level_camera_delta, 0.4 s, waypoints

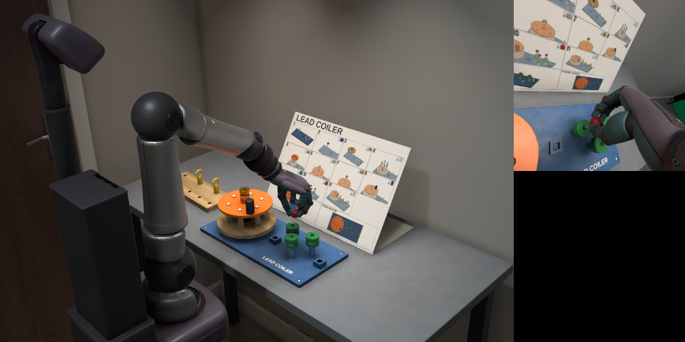R 62 810 1408, 1 100 0, 100 -1 8, 9, tips 16 34 125, 24 59 126, 6 58 126, -10 43 56, -22 42 51. Base. Camera 1733, -2 44 90, 100 5 0

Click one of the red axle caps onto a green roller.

R493512503500504501491t499511497i499495499m500493497r500500500l501500500 B500500500
